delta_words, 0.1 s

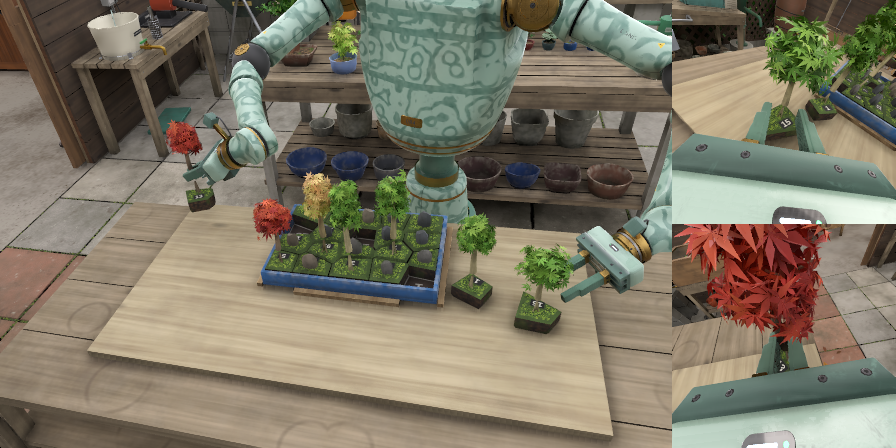R -389 637 1038, -84 46 27, 27 -6 96, 12. L 331 694 667, -90 33 -29, -32 -6 94, 34. Base. Camera 794, -5 62 79, 100 9 0

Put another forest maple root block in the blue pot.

R right 26 up 34 near 26 ccw 18 close 3 L right 0 B500500500
